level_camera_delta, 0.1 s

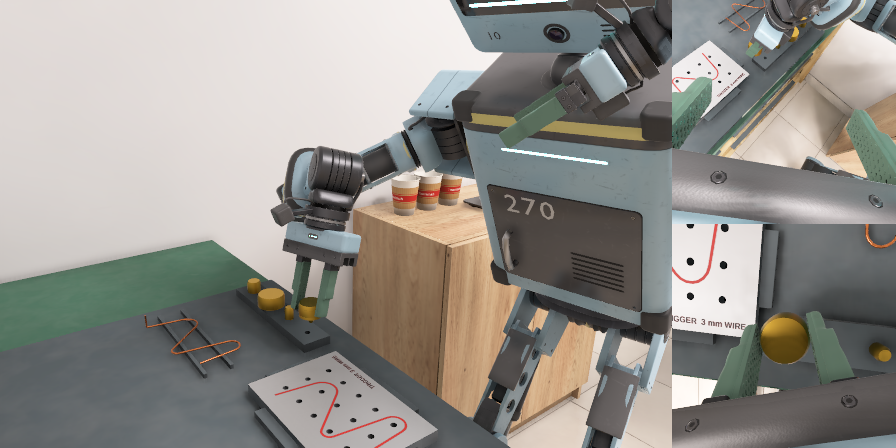R -42 374 740, -19 95 -26, -80 0 59, 37. L 227 90 665, -70 61 37, 43 -7 90, 110. Camera 1278, 0 31 95, 100 0 0

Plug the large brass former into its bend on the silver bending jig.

R510499451500500500463 L500500500
